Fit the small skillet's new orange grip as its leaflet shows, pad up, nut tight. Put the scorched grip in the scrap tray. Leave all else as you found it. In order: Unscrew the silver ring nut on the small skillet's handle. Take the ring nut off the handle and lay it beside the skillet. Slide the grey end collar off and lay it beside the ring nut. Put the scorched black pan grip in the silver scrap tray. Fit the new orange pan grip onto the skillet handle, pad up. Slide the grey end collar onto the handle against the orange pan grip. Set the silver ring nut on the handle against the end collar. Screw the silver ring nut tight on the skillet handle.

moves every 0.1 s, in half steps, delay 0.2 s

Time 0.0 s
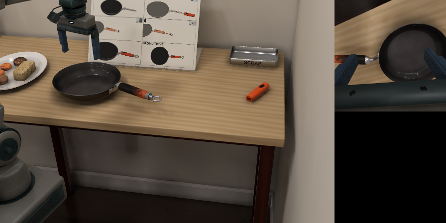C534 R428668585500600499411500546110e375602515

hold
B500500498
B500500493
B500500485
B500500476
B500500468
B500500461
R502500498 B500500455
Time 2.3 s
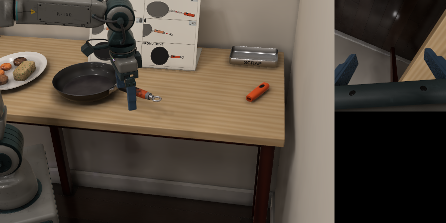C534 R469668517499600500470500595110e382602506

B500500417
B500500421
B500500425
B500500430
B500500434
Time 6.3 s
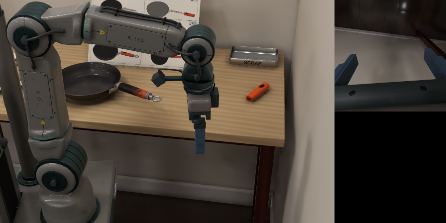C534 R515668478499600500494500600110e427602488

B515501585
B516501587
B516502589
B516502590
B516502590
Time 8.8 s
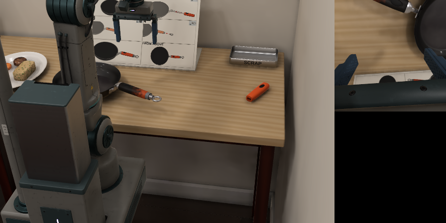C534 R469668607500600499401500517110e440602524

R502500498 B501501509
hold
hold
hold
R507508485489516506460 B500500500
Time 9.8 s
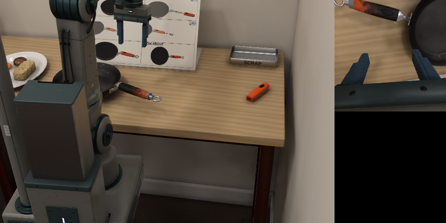C534 R467671604491599486406497533068e441602530

R519524449461562533500
R518524451464562535500
R518522455470562539500
R519522457475562542500
R520520461482562545500
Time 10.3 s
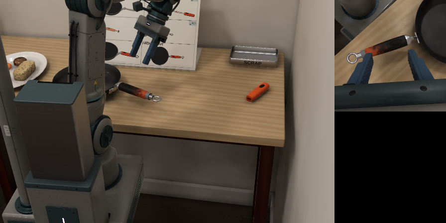C534 R472677590452582467440497580057e449604542

R522520464488562549500
R524520464492562549500
R525518466498562549500
R527518467504562548500
R531518468509562547500
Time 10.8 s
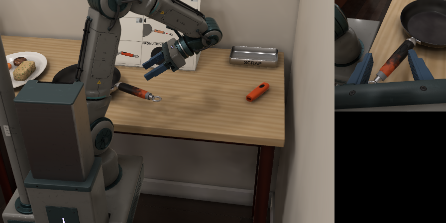C534 R478683580413548496494497600057e462608548

R533520470513560546500e582526478
R532522472514556542500e585528452
R525532477510540531500e575528452
R515540489505522515500e559526469
R505530497503508505500e533516487
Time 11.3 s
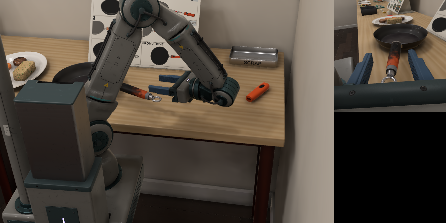C534 R486688572413508549549498587057e481614544

Re511506494
hold
hold
R498506502479500514500e504500489
R495514503455500529500e508502479
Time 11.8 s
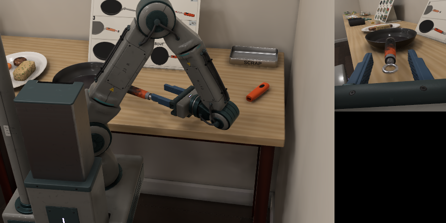C534 R487693570418500558558499582057e489618540

R491522504431502545500e510506492
R489524506417502554486
R489522506408502560500
R491516504407502564500e504506519
R491510504409502563500e504504509
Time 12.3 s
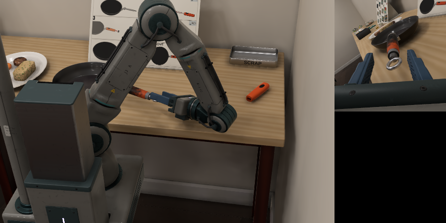C534 R486697571418501558550550570043e491619539

R493508505416502558500e501504513
R495506505433500545500e499504516
R497504504455500531500
R498500500476500517500e502500492
R498500500491500506460
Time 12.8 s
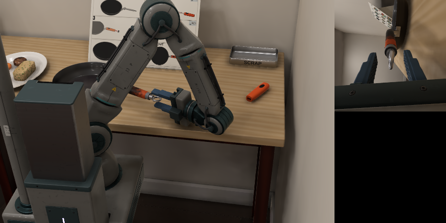C534 R484700572418502558509599509043e492620544

R500500498498500502460
R500500500500500500460
hold
R500500500502500498500
R500500500515500489500
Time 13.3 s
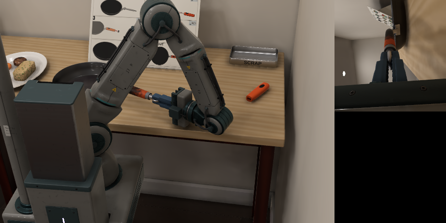C534 R483700572418501557500600498006e492620543

R500500500532500476500
R500500500558500457500e501494476
R500500500582500441500
R500500500593498434500
R500500500596498430500
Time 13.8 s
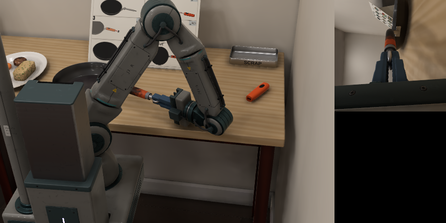C534 R483700572418501558516596521006e493620540

R500500500596498430500
R500500498596498430500
R500500500594498430500
R500500500594498430500e501498467
R500500500594498430500
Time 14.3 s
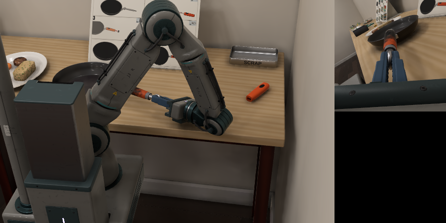C534 R483700572419501558556524579006e494620534

R500500498596498430500
R500500498596498430500
R502500498596498430500
R502500500596498430500
R500500500589498435500
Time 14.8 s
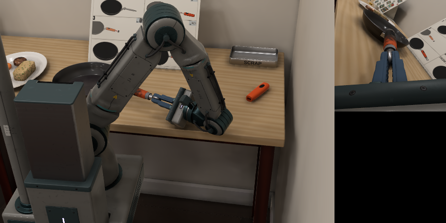C534 R483700572418501558539427556006e495620526

R500500498556498458500
R500500498520498482500
hold
hold
R500500500457500528540
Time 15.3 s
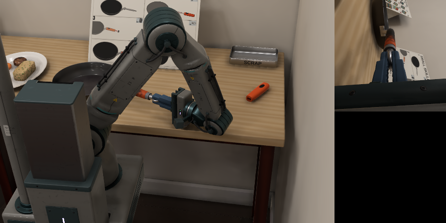C534 R484700572419501558500400501006e495621521

R500500500417500556540e494496519
R500500500398500569540
R500500498397502571521
R500500500397502571500
R500500500399502571500
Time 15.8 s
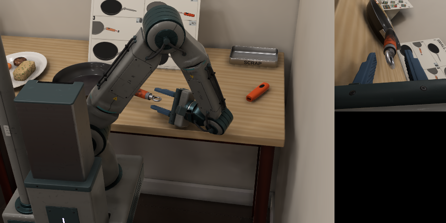C534 R484700572418501558530416545046e494620525

R500500500399502571500
R500500500397502573500
R498500502397502573500
R500500502397502571500
R500500500399502571500
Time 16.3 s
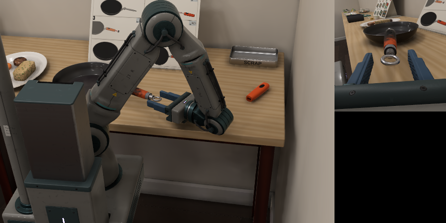C534 R484700572418502558557513581057e493620533

R500500500399502571500e497502522
R498500500397502571500
R500498500405502566460
R500500500438502542460
R500500500476500517464
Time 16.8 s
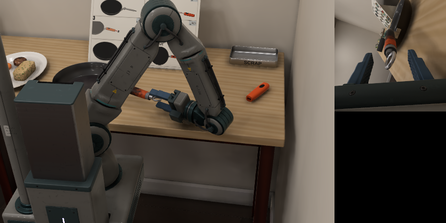C534 R484700572418502558520595525057e492620540

hold
hold
hold
hold
hold
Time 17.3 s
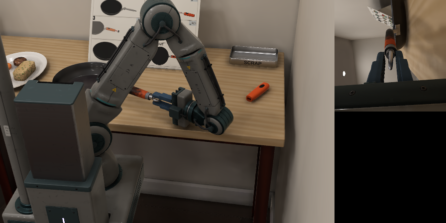C534 R484700572418501557500600498017e492620542

R500500500507500495500
R500500500541500470500
R500500500577500444500
R500500500596498430500
R500500500601498427500
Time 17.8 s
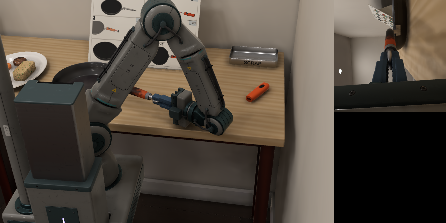C534 R484700572418501558508599510006e493620541

R500500498601498427500e503496466
R500500498599498427500
R500500498599498427500
R500500500601498427500
R500500500601498425500
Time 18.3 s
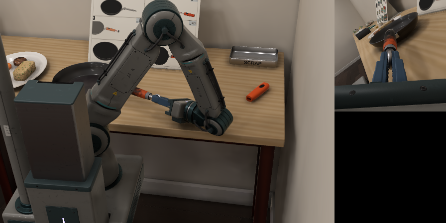C534 R484700572419501558555534577006e494620534

R500500500601498425500
R500500500601498427500e503500468
R500502500599498427500
R500500498601498427500
R500500498587498436540
